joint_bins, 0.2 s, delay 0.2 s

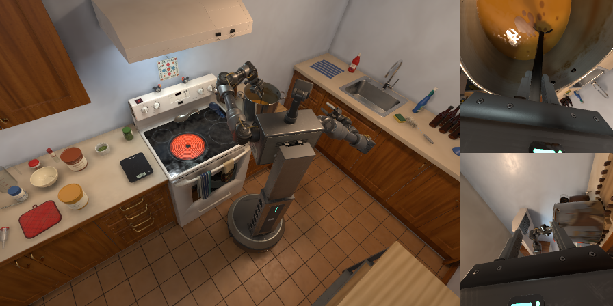R joints -38 61 21 94 15 59 -21, 419 -533 1174, 70 64 32, 28 16 -95, 60. L joints 105 10 -96 78 -58 27 23, 581 -47 1214, -3 -52 -85, 58 -70 41, 21. Torso joints 866. Base. Camera -791 603 2302, 60 -20 -78, -22 -97 7

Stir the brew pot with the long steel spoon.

127 128 128 129 128 128 128 139 128 128 128 130 128 126 130 0 128 128 128 128
